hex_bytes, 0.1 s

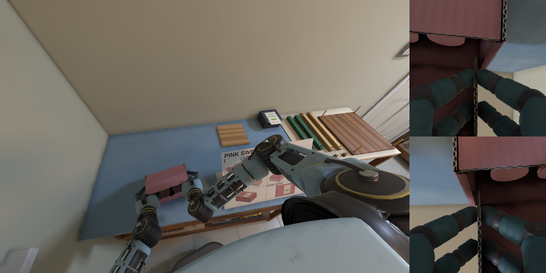R -81 679 318, -31 53 79, -94 -5 -33, 0, tips 18 -5 130, 19 8 130, -19 8 129, -19 -5 128. L -249 679 249, -32 53 78, -91 5 -41, 0, tips 19 5 131, 19 -8 131, -19 -8 130, -19 5 131. Base. Head -26 50. Camera 795, 0 77 64, 100 0 0

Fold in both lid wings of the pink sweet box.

7FE8077F98018037E9FFF8007C58148008548208008418148007C5814800800800800800800FFF800800800800800800800800800800800800800800800800800
